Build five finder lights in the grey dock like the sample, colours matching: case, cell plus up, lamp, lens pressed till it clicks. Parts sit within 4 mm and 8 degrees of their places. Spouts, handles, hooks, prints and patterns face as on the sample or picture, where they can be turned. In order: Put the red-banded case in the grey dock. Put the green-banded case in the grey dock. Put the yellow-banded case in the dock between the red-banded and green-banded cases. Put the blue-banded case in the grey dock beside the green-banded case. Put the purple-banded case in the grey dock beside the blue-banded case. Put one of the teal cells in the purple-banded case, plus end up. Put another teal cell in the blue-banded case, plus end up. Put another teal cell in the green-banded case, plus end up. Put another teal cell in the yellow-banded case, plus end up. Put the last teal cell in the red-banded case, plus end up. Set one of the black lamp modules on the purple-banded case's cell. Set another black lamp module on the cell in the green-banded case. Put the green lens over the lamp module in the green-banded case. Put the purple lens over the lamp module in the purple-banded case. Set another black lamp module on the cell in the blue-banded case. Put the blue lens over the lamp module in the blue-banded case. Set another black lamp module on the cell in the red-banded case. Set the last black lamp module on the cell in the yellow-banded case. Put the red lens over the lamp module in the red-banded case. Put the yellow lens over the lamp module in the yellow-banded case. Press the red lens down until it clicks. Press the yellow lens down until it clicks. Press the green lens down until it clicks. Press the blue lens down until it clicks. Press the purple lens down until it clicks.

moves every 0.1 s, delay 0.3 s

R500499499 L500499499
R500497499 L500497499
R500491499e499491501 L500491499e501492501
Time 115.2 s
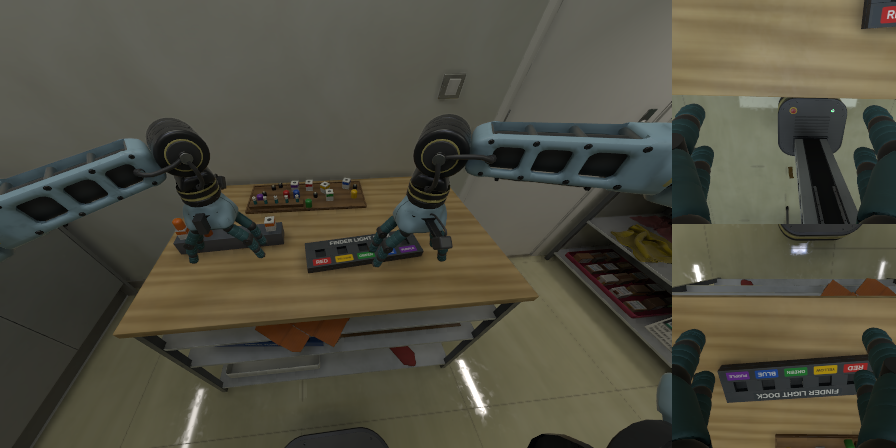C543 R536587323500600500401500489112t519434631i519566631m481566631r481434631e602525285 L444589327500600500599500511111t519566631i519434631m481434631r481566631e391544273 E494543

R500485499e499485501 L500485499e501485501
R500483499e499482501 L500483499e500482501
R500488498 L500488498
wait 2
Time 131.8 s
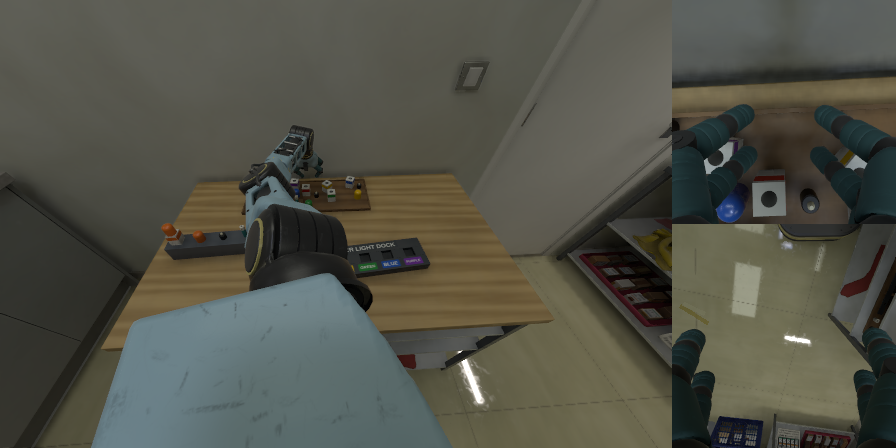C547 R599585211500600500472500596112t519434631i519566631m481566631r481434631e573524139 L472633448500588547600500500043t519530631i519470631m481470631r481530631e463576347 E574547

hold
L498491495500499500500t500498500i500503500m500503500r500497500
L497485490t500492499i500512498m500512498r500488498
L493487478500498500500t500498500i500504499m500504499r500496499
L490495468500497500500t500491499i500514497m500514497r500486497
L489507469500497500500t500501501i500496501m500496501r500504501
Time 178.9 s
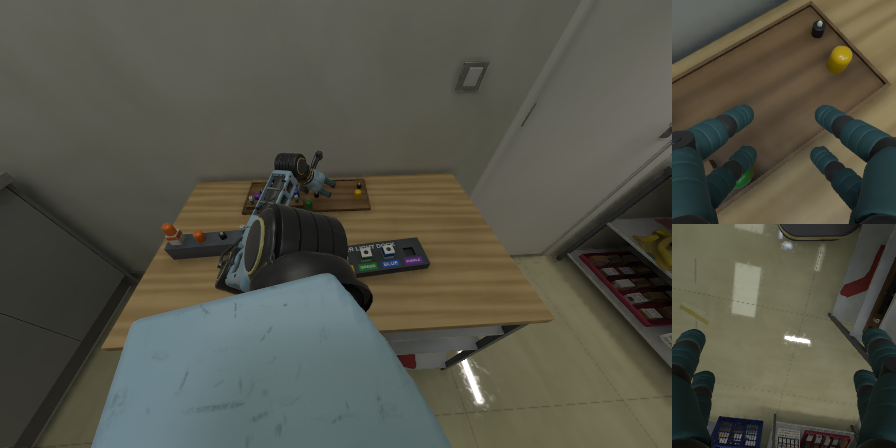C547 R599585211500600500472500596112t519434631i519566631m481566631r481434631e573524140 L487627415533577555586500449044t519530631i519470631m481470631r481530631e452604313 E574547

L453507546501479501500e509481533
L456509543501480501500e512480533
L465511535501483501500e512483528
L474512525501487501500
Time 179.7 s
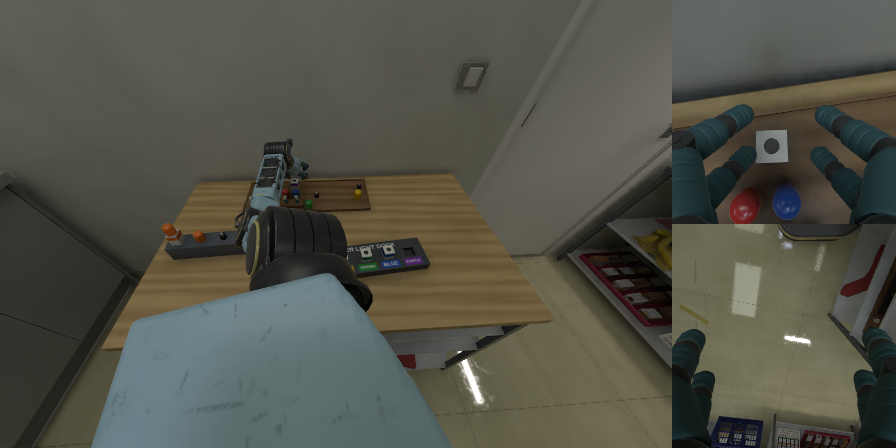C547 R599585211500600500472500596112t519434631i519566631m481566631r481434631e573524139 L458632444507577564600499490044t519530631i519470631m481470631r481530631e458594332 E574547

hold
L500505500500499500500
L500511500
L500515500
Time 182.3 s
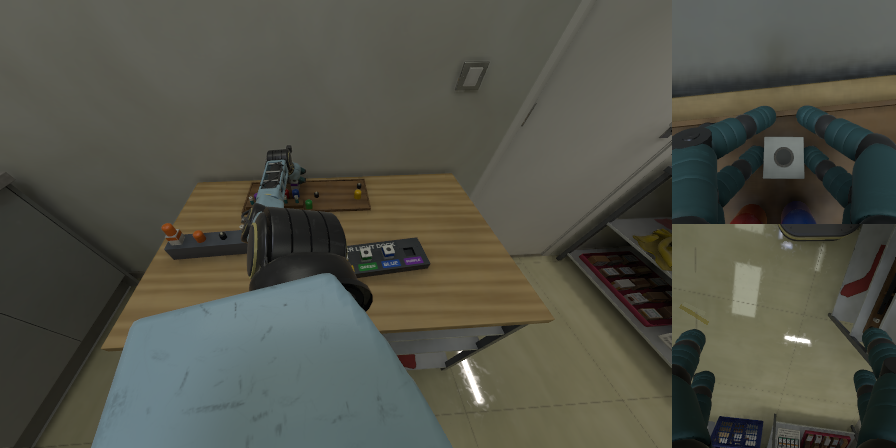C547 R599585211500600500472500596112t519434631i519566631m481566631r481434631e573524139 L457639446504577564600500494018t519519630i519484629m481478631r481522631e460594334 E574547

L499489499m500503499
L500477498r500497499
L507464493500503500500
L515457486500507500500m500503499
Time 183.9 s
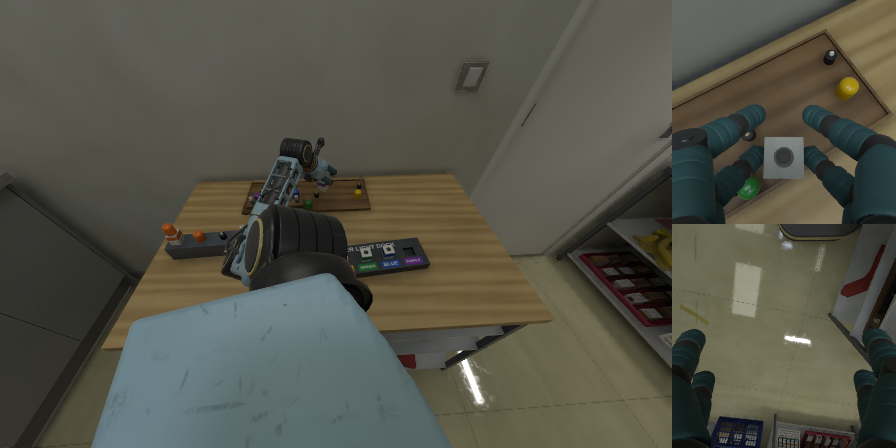C547 R599585211500600500472500596112t519434631i519566631m481566631r481434631e573524140 L492618417530577557588501452026t519521631i519479631m481478631r481522631e453602318 E574547

L551500455500519499500
L551500455500520499500r500494498
L551502455499519500500e502502497
L551503455499519500500e502501500
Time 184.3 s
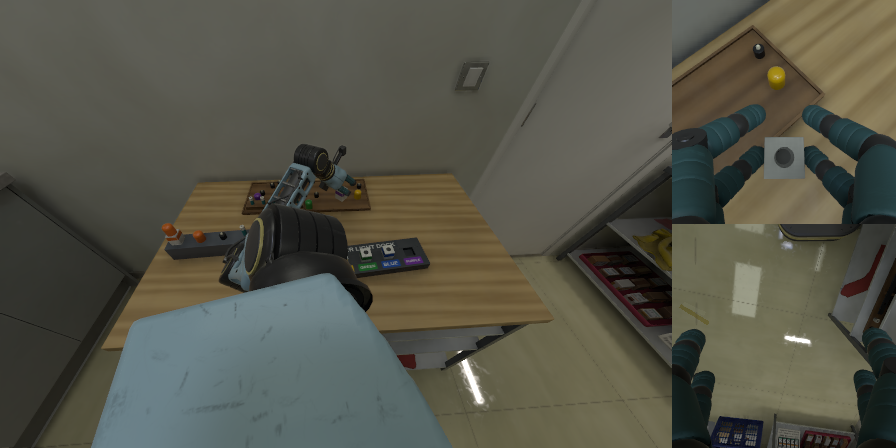C547 R599585211500600500472500596112t519434631i519566631m481566631r481434631e573524140 L509618403542576549576501434026t519521631i519479631m481478631r481522631e453605313 E574547

L551504456499519500500m500506499
L551505455499520499500
L551506455499520499500
L550508455499520499500
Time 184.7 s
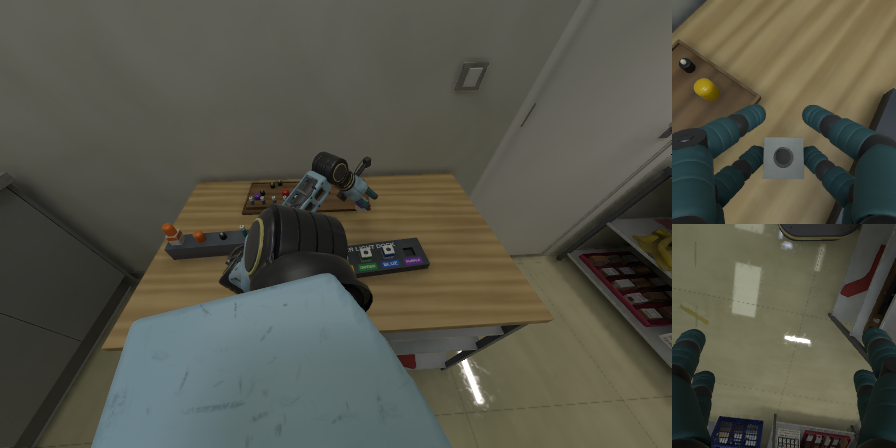C547 R599585211500600500472500596112t519434631i519566631m481566631r481434631e573524140 L526619388551577539560501420026t519521631i519479631m481478631r481521631e453606312 E574547

L550510456500519499500m500507498
L549513456500519499500
L547518458500519499500
L543522462499518499500
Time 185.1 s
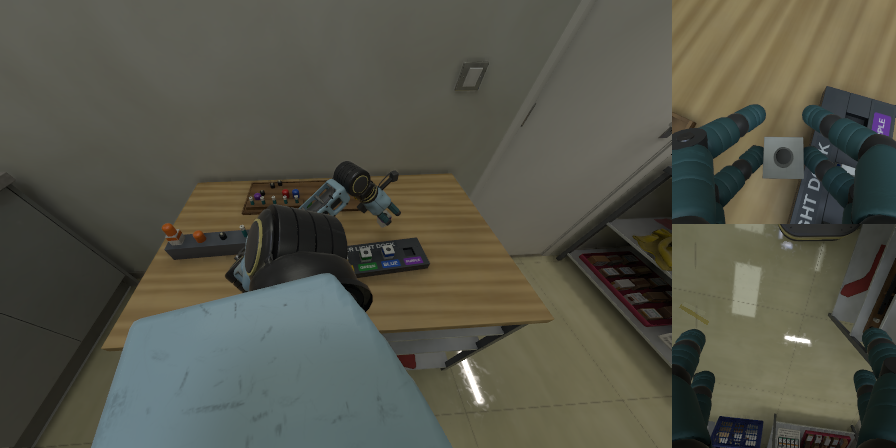C547 R599585211500600500472500596112t519434631i519566631m481566631r481434631e573524140 L543621374558577527541501409026t519521631i519479631m481478631r481521631e456607313 E574547

L532525471499514499500r500494498e510502506
L520525481499510500500
L509518490
Lm500507498r500493499
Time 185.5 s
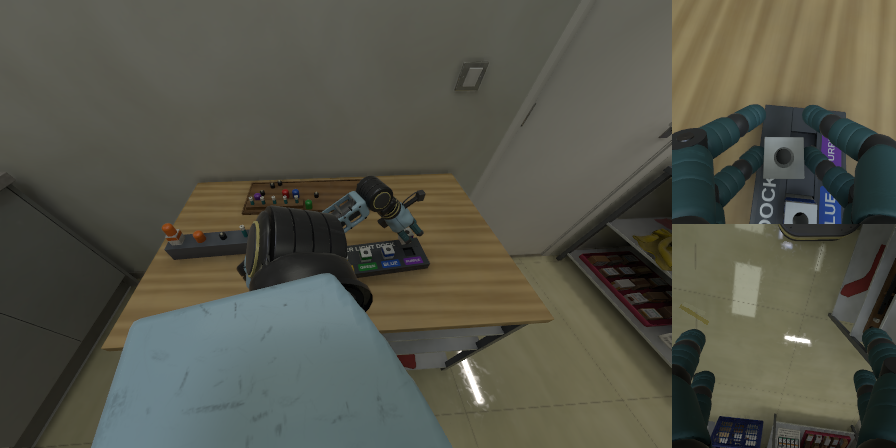C547 R599585211500600500472500596112t519434631i519566631m481566631r481434631e573524140 L558627360562577515522501402026t519521631i519479631m481478631r481522631e460608315 E574547

L500503498500501499500
hold
hold
Lm500508498
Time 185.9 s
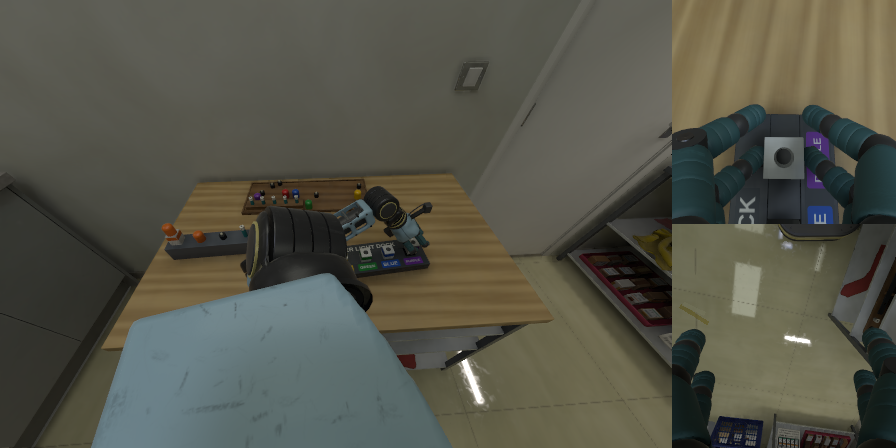C547 R599585211500600500472500596112t519434631i519566631m481566631r481434631e573524140 L562633357563577510516500401026t519521631i519479631m481478631r481522631e462609316 E574547

hold
L498501499500501500500r500492498
L498502499
L498504499
L499505499
L499507499
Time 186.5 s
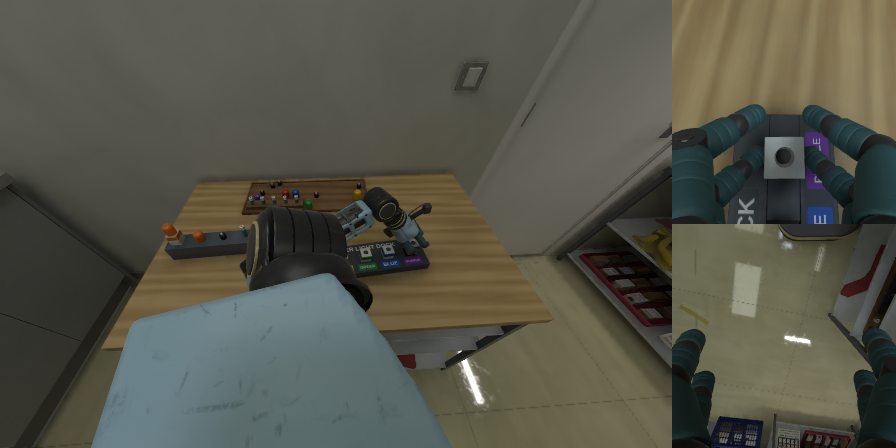C547 R599585211500600500472500596112t519434631i519566631m481566631r481434631e573524140 L562633357564577510515500401026t519521631i519479631m481479631r481522632e461609316 E574547

L499508500r500492497
L499509500r500492497
L500509500
hold
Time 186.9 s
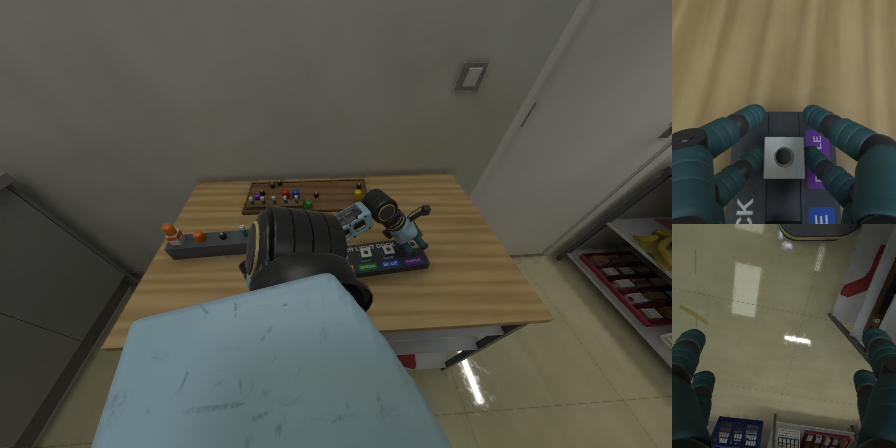C547 R599585211500600500472500596112t519434631i519566631m481566631r481434631e573524140 L562635357564577509515500401026t519521631i519479631m481479631r481522631e461609315 E574547

hold
Lr500491498
hold
hold
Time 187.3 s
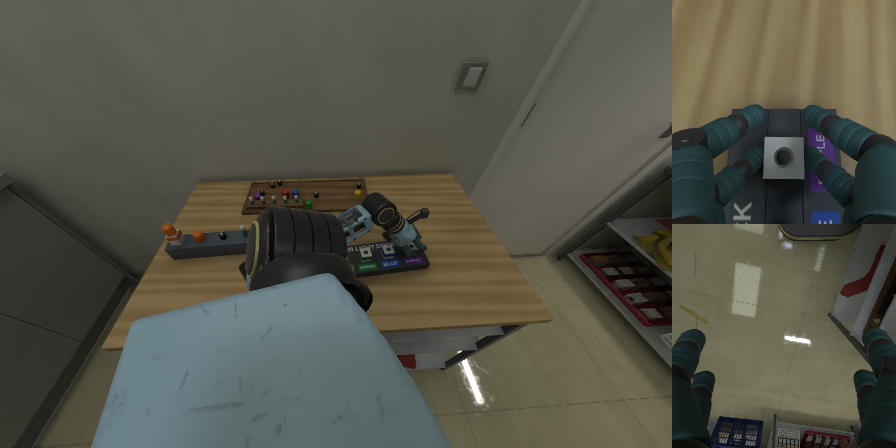C547 R599585211500600500472500596112t519434631i519566631m481566631r481434631e573524140 L562638357564577509515500401026t519521631i519479631m481479631r481522631e461609314 E574547

Lt500506500i500494500m500502499r500498498
Lt500509500i500491500m500497499r500502499
Lm500496499r500504499
Lm500495499r500504499
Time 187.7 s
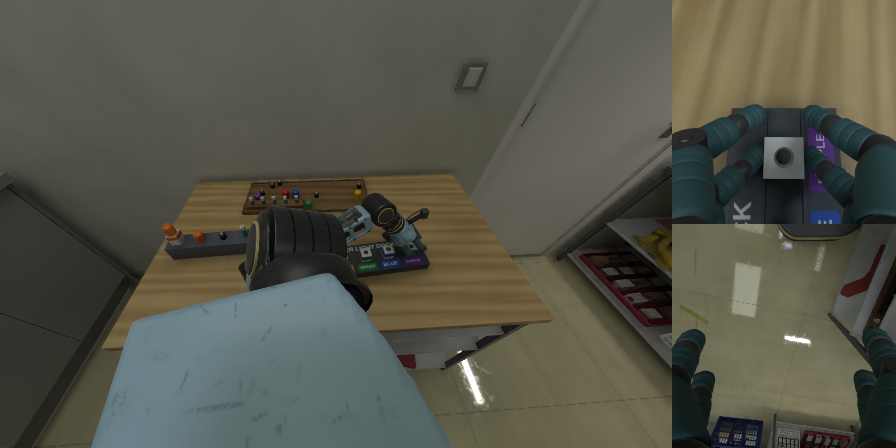C547 R599585211500600500472500596112t519434631i519566631m481566631r481434631e573524140 L562638357564577509515500401026t519521631i519479631m481479631r481521631e461609314 E574547

L499500499m500495500r500505500
Lm500495501r500505501
hold
hold
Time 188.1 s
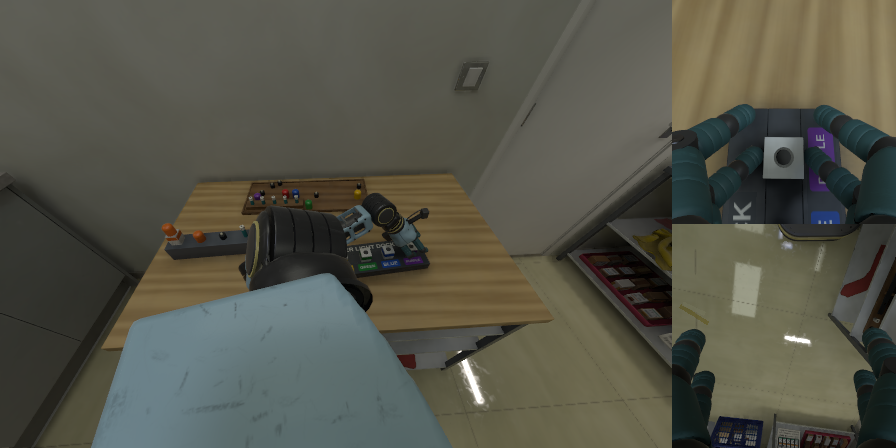C547 R599585211500600500472500596112t519434631i519566631m481566631r481434631e573524140 L562638357564577509515500401042t519530631i519471631m481475630r481525630e461609314 E574547

L499494500
L499488500r500501500
L499484500
L499485499
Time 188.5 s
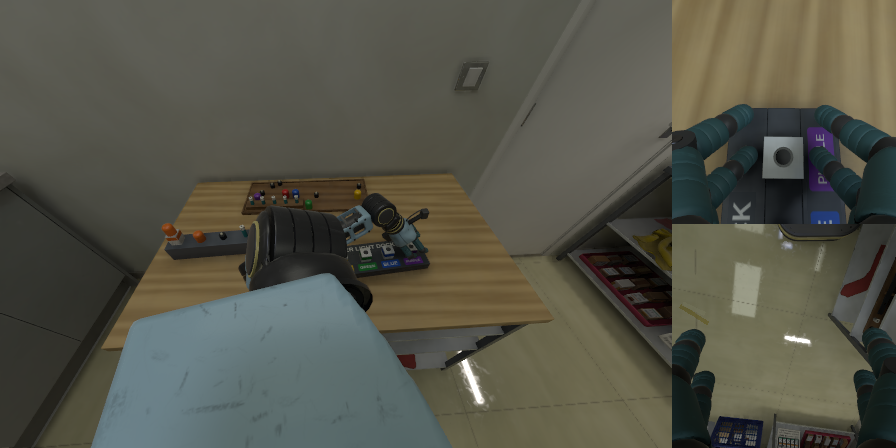C547 R599585211500600500472500596112t519434631i519566631m481566631r481434631e573524140 L562638357564577509515500401043t519530631i519470631m481471631r481529631e461609314 E574547

L500489499
hold
hold
hold
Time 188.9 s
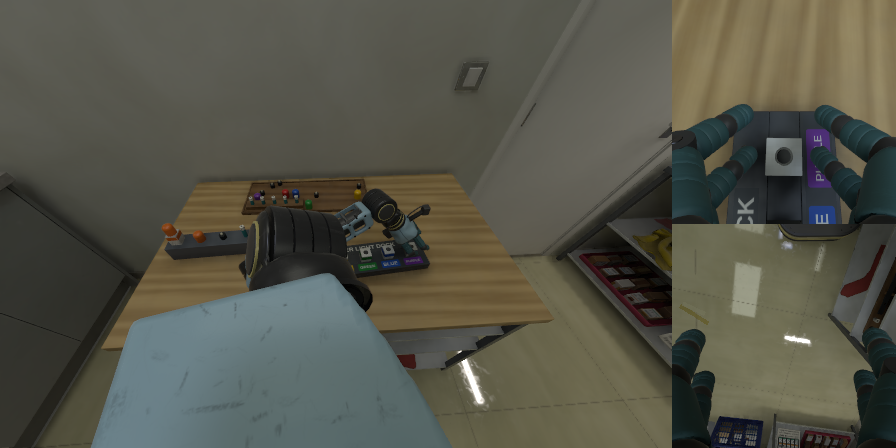C547 R599585211500600500472500596112t519434631i519566631m481566631r481434631e573524140 L562634357564577509515500401043t519530631i519470631m481470631r481530631e461609315 E574547

hold
L493493503500499500500t500495500i500505500m500505500r500495500
L486487508500498501500
L472483517499494501500t500495500i500505500m500505500r500495500
L460485524499491502500t500495500i500505500m500505500r500495500
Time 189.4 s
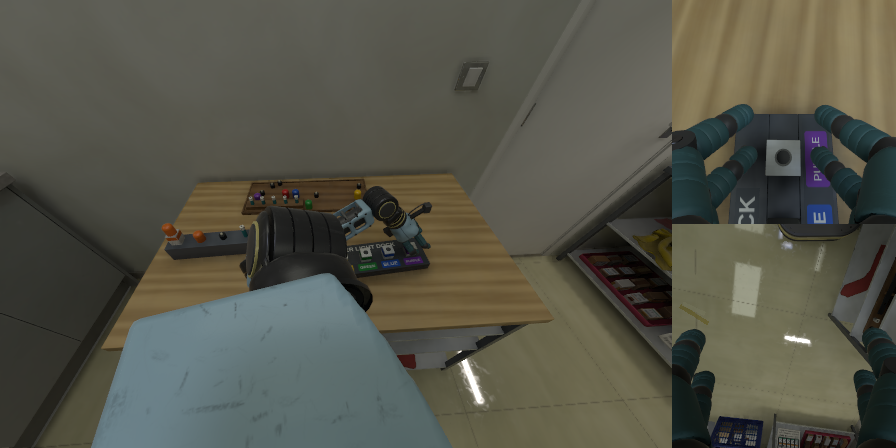C547 R599585211500600500472500596112t519434631i519566631m481566631r481434631e573524140 L562632357564577509515500401043t519530631i519470631m481470631r481530631e461609316 E574547

L451488530499488502500t500498499i500504499m500504499
L446492533499488503500t500492498i500514496m500514496r500487497
L444494535498487503500t500497500i500505499m500505499r500496499
L443495536498487504500t500493499i500511497m500511497r500489497
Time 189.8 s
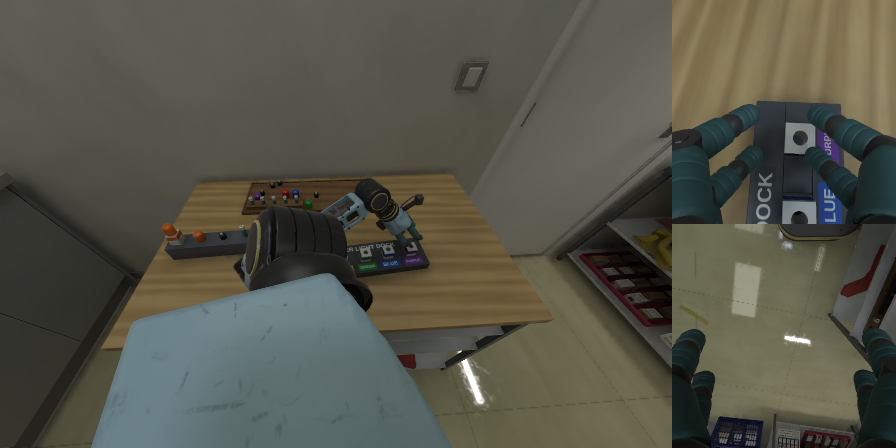C547 R599585211500600500472500596112t519434631i519566631m481566631r481434631e573524140 L554628361562577512520499402032t519524631i519475631m481476631r481525631e458607315 E574547

L443496536498486503500t500502501i500495502m500495502r500504501
L443497536499486503500t500503501
L443498535499486503500
L443499535499487504500
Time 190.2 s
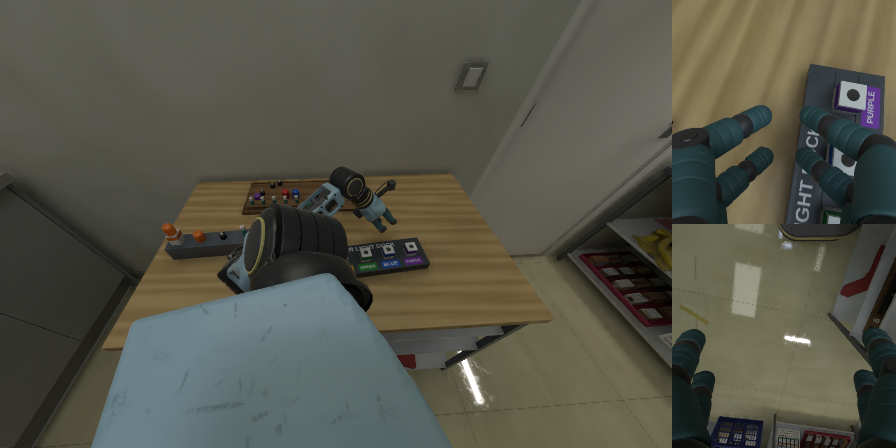C547 R599585211500600500472500596112t519434631i519566631m481566631r481434631e573524140 L537626373558579519533498406018t519518630i519484629m481484629r481516629e452605312 E574547

L443500535499487504500
L443501536499486504500
L443501536499486503500e491490506
L443501536498486503500
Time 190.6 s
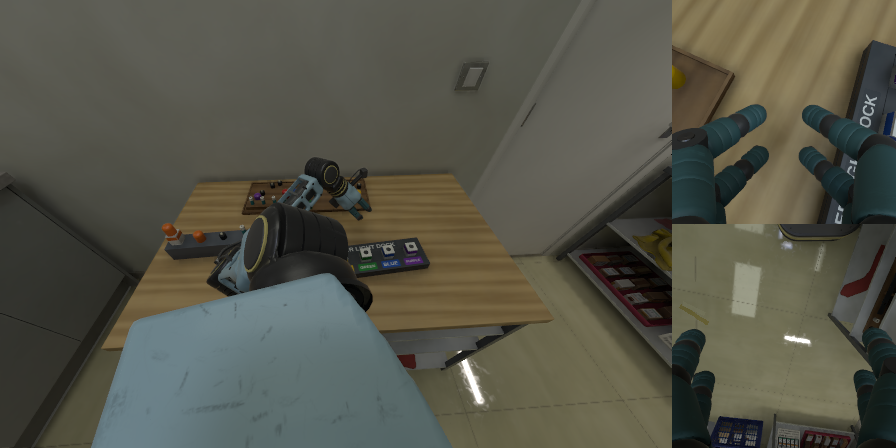C547 R599585211500600500472500596112t519434631i519566631m481566631r481434631e573524140 L518625385552582526547498412025t519521631i519479631m481480631r481520631e449603310 E574547

L443502535498486503500
L442503535499486504500
L442505535499486504500
L443505535499487504500
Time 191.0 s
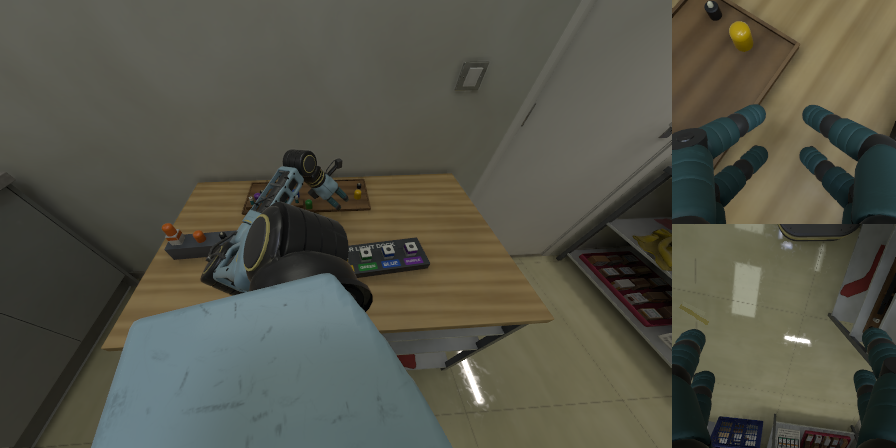C547 R599585211500600500472500596112t519434631i519566631m481566631r481434631e573524140 L499625397545584531560498420026t519521631i519479631m481479631r481521631e446600312 E574547

L445508534499487503500
L448510532499488503500
L458512525500490503500
L469512518500492503500
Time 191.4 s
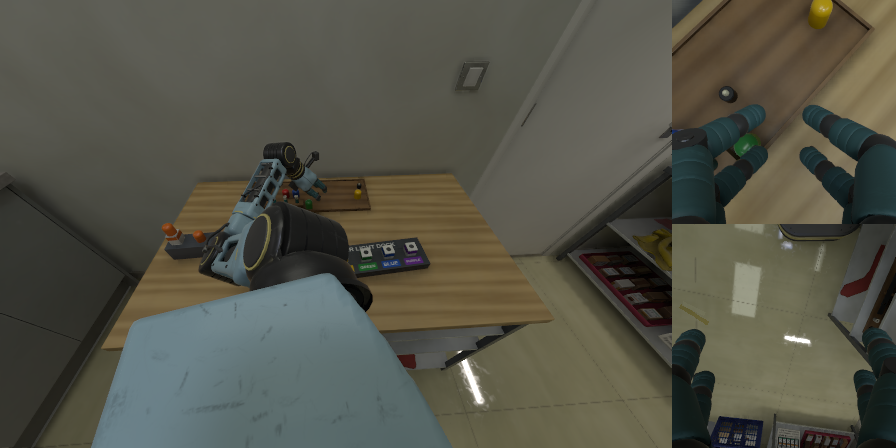C547 R599585211500600500472500596112t519434631i519566631m481566631r481434631e574524140 L481627409537586536572498430026t519521631i519479631m481479631r481521631e445597316 E574547

L482510509500495502500
L491505504
hold
hold
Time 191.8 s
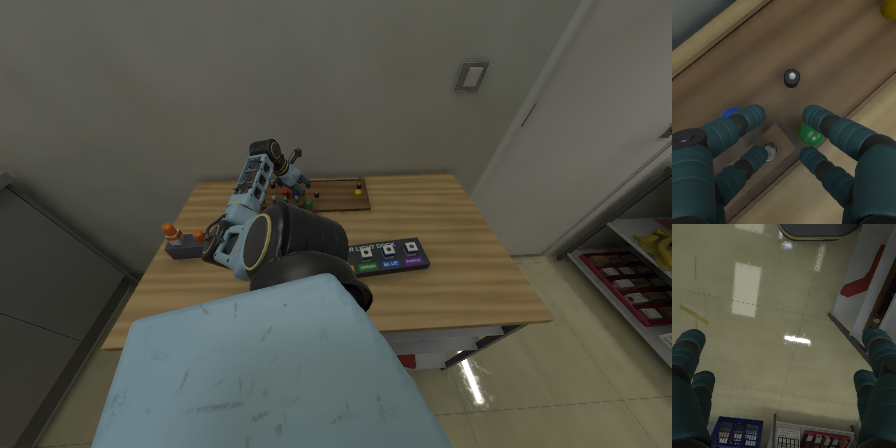C547 R599585211500600500472500596112t519434631i519566631m481566631r481434631e574524139 L466631418530587538579499439026t519521631i519479631m481479631r481521631e446594321 E574547

hold
L499505499
L499510499
L499514499
L499513499
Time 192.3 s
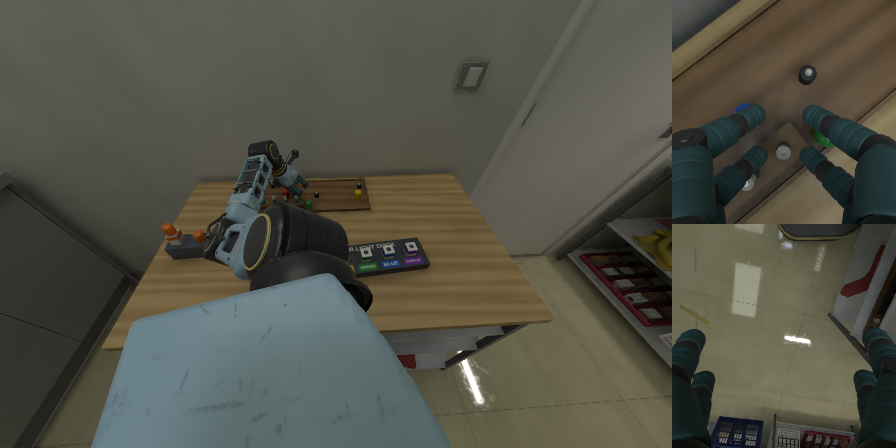C547 R599585211500600500472500596112t519434631i519566631m481566631r481434631e574524140 L464632419529588539581500441026t519521631i519479631m481479631r481521631e446593322 E574547

L499509499
hold
hold
hold
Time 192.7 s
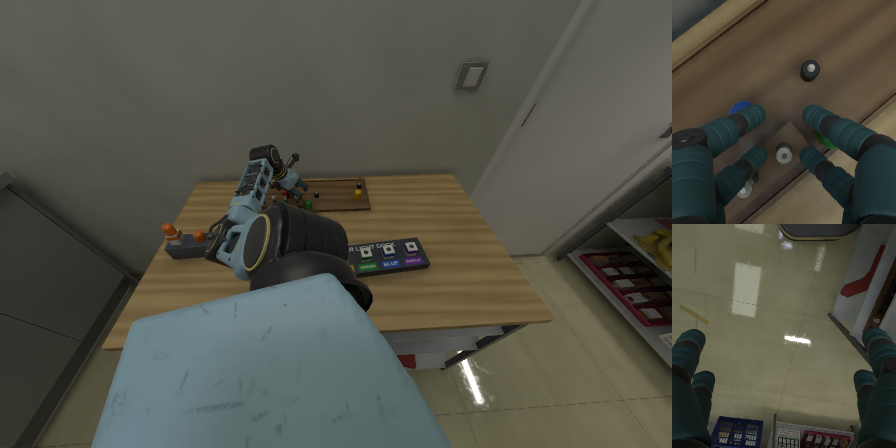C547 R599585211500600500472500596112t519434631i519566631m481566631r481434631e574524139 L464636419529588539581500441026t519521631i519479631m481479631r481521631e447594322 E574547

hold
Lt500495500i500505500m500505500r500496501
L500499498
Lt500495500i500505500m500505500r500496500
Lt500495500i500505500m500505500r500495500
Lt500495500i500505500m500505500r500494500
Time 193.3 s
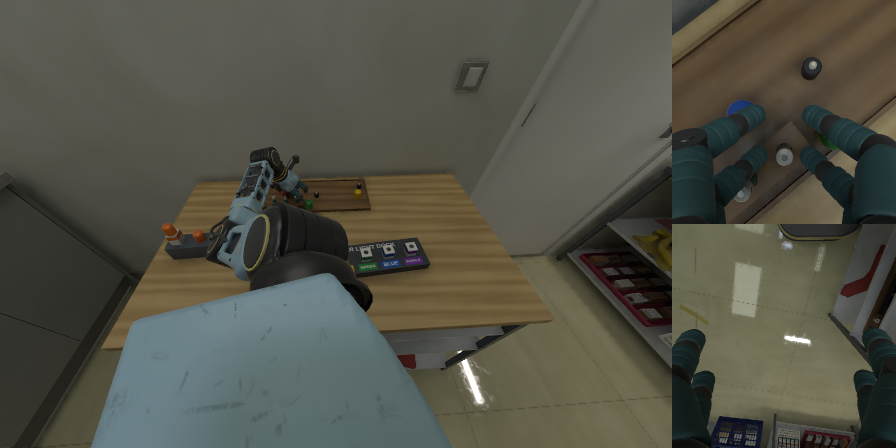C547 R599585211500600500472500596112t519434631i519566631m481566631r481434631e574524140 L463637420529588539581500441024t519520631i519479631m481480631r481520631e447595322 E574547

Lt500495500i500505500m500505500
Lt500495500i500505500m500505500r500495500
Lt500495500i500505500m500500499r500500499
Lt500495500i500505500m500500499r500500499
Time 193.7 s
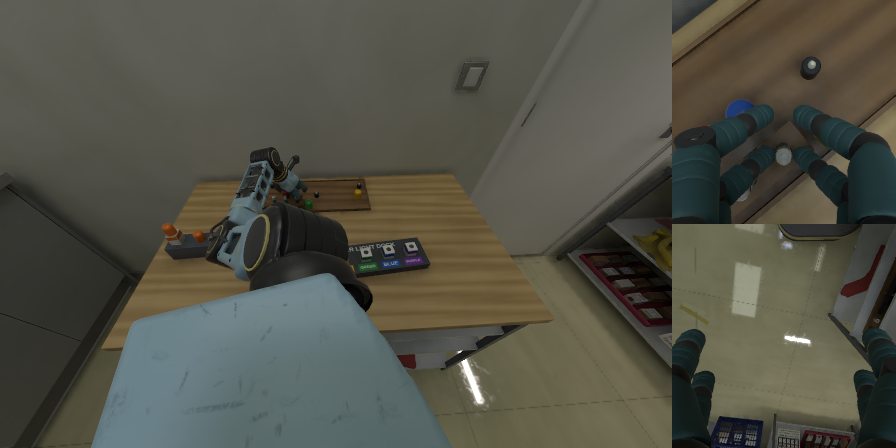C547 R599585211500600500472500596112t519434631i519566631m481566631r481434631e574524140 L464637419529588539581500441011t519513631i519486631m481486631r481515631e447595321 E574547

Lt500495500i500505500
Lt500499499i500502499m500504499r500496499
Lt500495497i500509495m500511496r500488496
Li500510495m500512496r500488496
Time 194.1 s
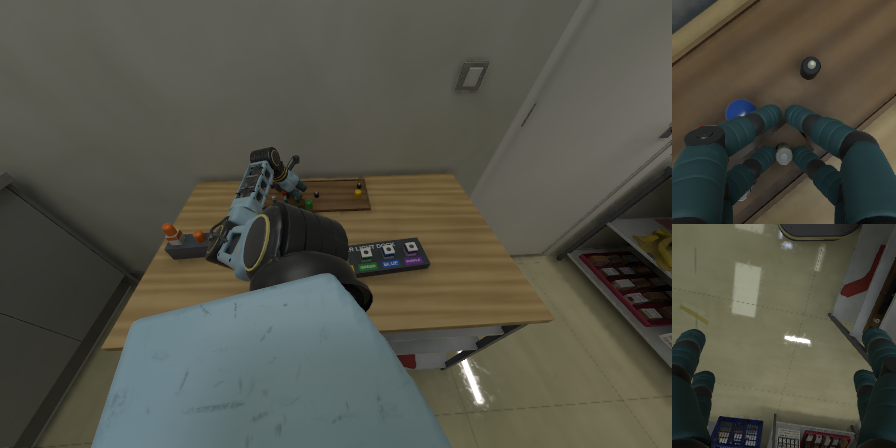C547 R599585211500600500472500596112t519434631i519566631m481566631r481434631e574524140 L464637419529588539581500441000t519507631i519491631m481486631r481514631e447595321 E574547

Li500508496m500511496
Lt500499499i500503498m500505498r500495498
Li500503498
Li500502499
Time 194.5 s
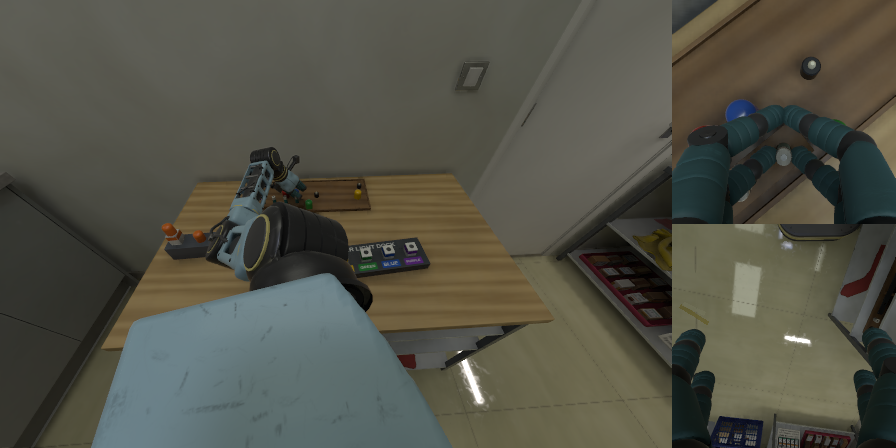C547 R599585211500600500472500596112t519434631i519566631m481566631r481434631e574524140 L464637419529588539581500441000t519506630i519494630m481487631r481513631e447595321 E574547

Lt500499500
hold
hold
Lt500498499i500503499
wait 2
L500493499
L500487499
L500480499
L501476498
L509470493
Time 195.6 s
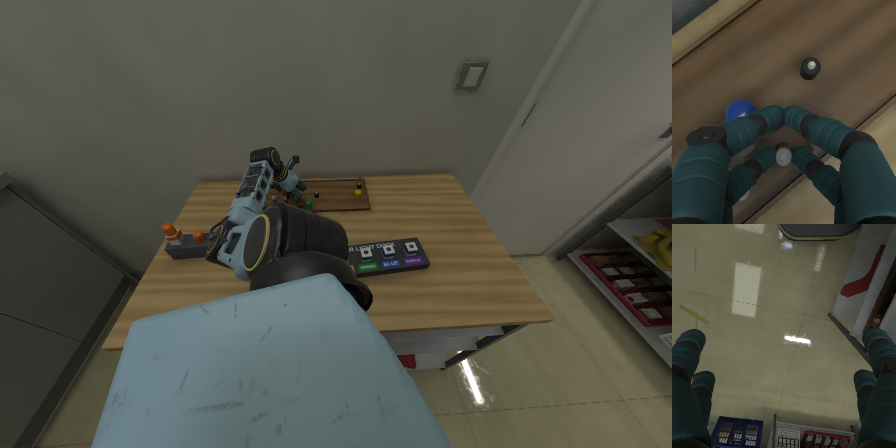C547 R599585211500600500472500596112t519434631i519566631m481566631r481434631e574524139 L464637419529588539581500441000t519506630i519493630m481487631r481513631e447595321 E574547

L520465486e492496495
L534467477
L546473469
L555481464
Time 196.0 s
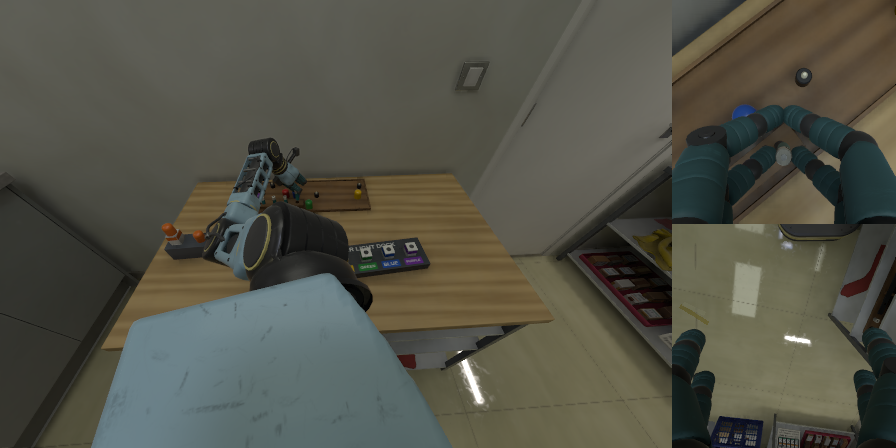C547 R599585211500600500472500596112t519434631i519566631m481566631r481434631e574524139 L465628418529588539581500441000t519506630i519493630m481487631r481513631e446593322 E574547

L559487462
L561490462
L561492461
L561494461e506507498
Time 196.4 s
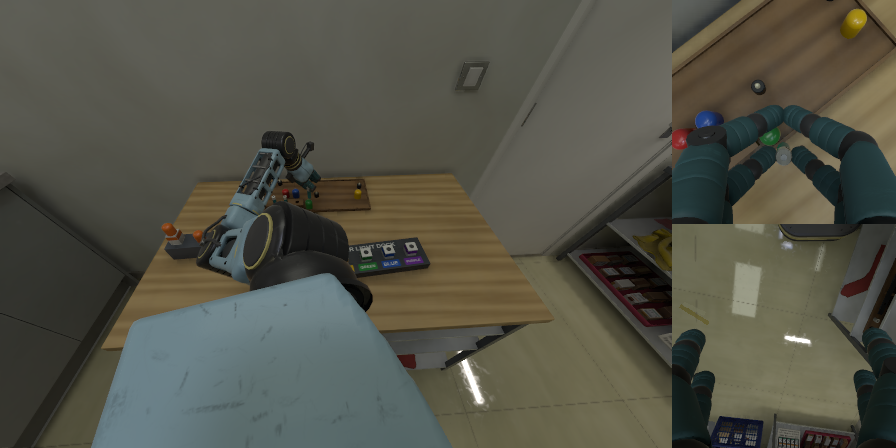C547 R599585211500600500472500596112t519434631i519566631m481566631r481434631e574524140 L480620409528588540581501441000t519506630i519493630m481487631r481513631e444594318 E574547

L560495461
L561496461
L561497461
L561498461
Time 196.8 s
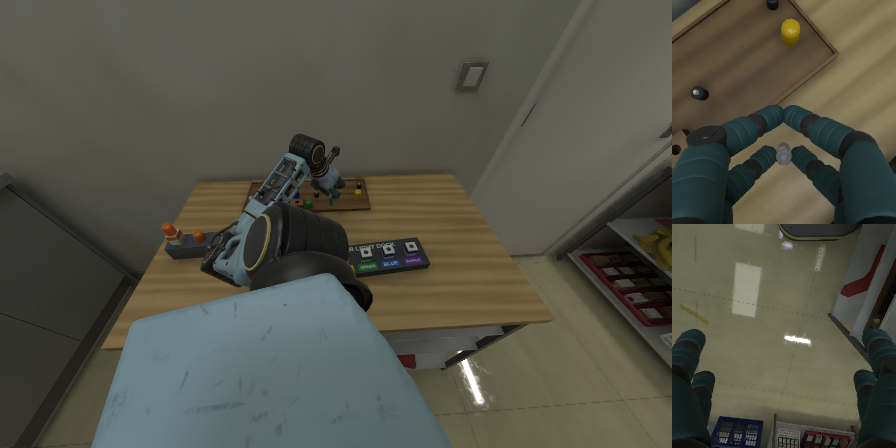C547 R599585211500600500472500596112t519434631i519566631m481566631r481434631e573524140 L500618397528588540581501441000t519506630i519493630m481487631r481513631e446598316 E574547

L561499461e518502518
L561500461e521501522
L560502461e525499525
L560503461
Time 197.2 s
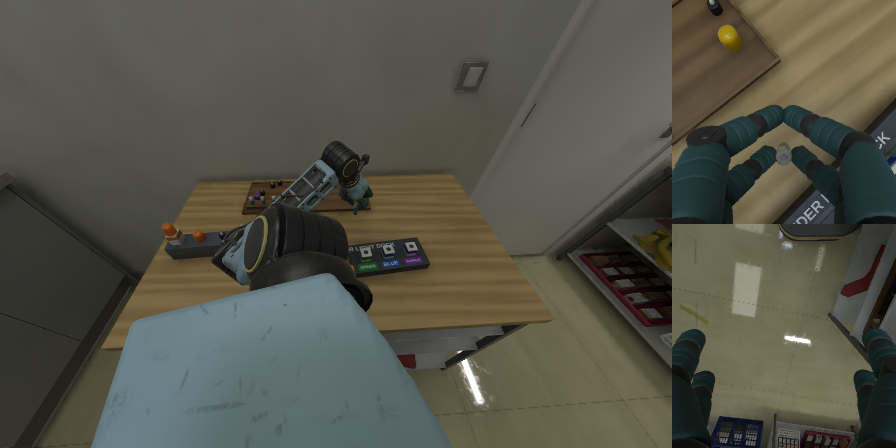C547 R599585211500600500472500596112t519434631i519566631m481566631r481434631e573524140 L521617384528588539581501441000t519506630i519493630m481487631r481513631e450600318 E574547

L560504461
L559506462
L556509464
L544513471
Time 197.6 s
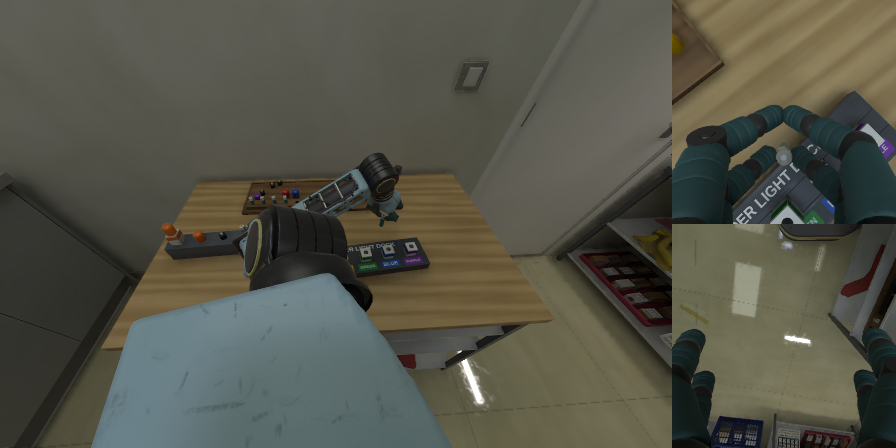C547 R599585211500600500472500596112t519434631i519566631m481566631r481434631e573524140 L541618372528588539581501441000t519506630i519493630m481487631r481513631e457600326 E574547

L531515480e523502507
L516512488
hold
L502502498
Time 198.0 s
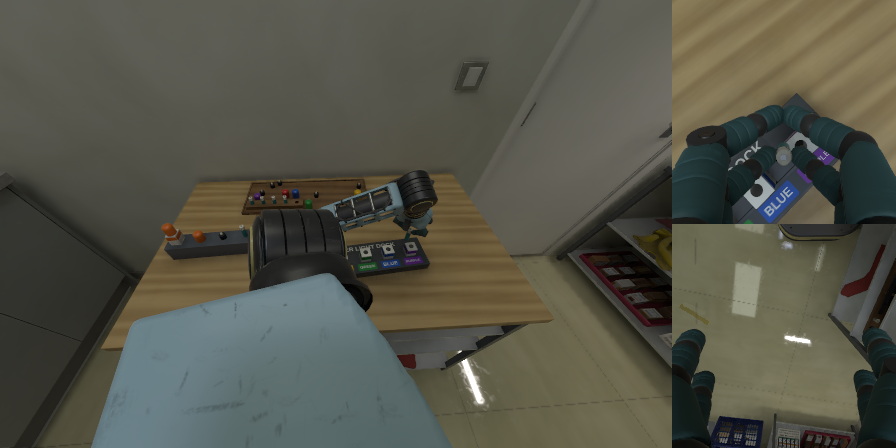C547 R599585211500600500472500596112t519434631i519566631m481566631r481434631e573524140 L558621361528588540581501441000t519506630i519493630m481487631r481513631e470600334 E574547

hold
hold
hold
hold
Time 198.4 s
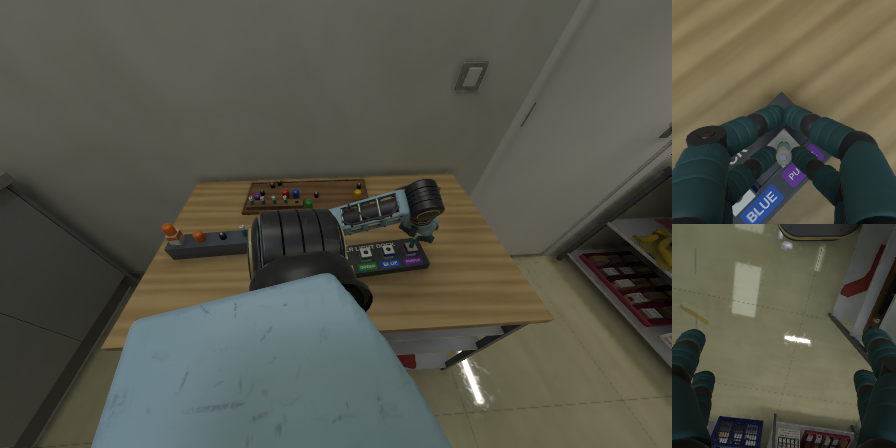C547 R599585211500600500472500596112t519434631i519566631m481566631r481434631e573524139 L561624359528588539581500441000t519506630i519493630m481487631r481513631e473600334 E574547

L498501499
L498502499
L498504499
L499504499
L499505499
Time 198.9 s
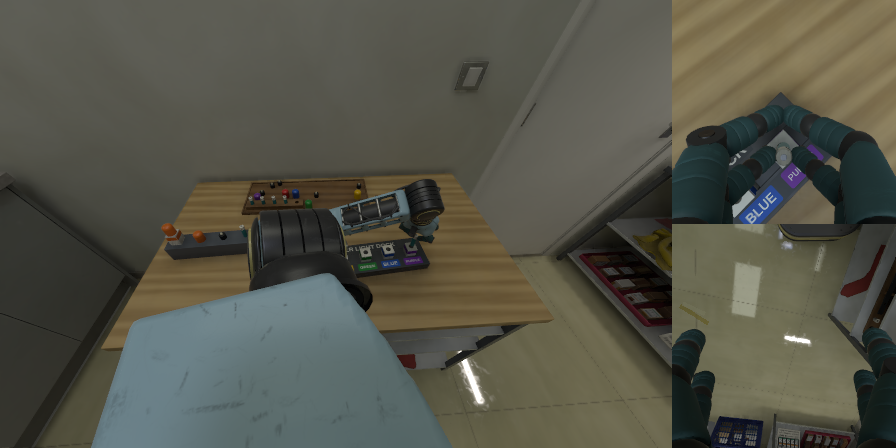C547 R599585211500600500472500596112t519434631i519566631m481566631r481434631e573524140 L561624359529588539581500441000t519506630i519493630m481487631r481513631e473601334 E574547

L499505499
hold
hold
hold
